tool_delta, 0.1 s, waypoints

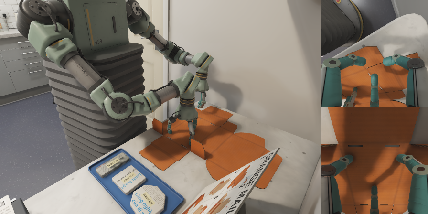R 103 521 687, 0 100 1, -27 0 96, 111, tips 0 -63 147, 57 32 146, -54 31 147. L 188 505 911, -9 99 -10, 69 14 71, 43, tips 0 30 133, 25 -15 133, -26 -15 133. Base. Camera 538, -1 49 87, 100 1 0

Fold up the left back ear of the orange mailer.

R503499509501500500503t500497500i499501501m498502500 L400498473500500500501t500501500i500500500m500500500 B500500500
